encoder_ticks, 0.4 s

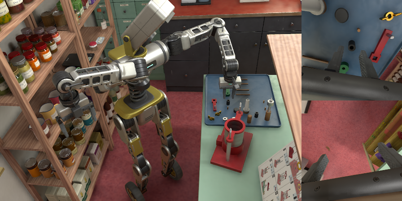R joints 122 -16 74 102 53 105 84, 282 -436 1271, 0 0 -100, 0 100 0, 110. L joints 100 89 -117 122 -99 75 -6, 313 379 944, 0 0 -100, -65 -76 0, 35. Torso joints 481. Base. Camera 1108 -613 2031, -65 39 -65, 60 79 -11
3438,1870,2891,3210,2654,3239,3005,110,3184,3061,712,3439,917,2905,1974,35,481,0,0,2048

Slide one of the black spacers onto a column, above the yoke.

3438,1870,2891,3209,2654,3239,3005,110,3148,3046,692,3421,894,2849,1978,35,481,0,0,2048
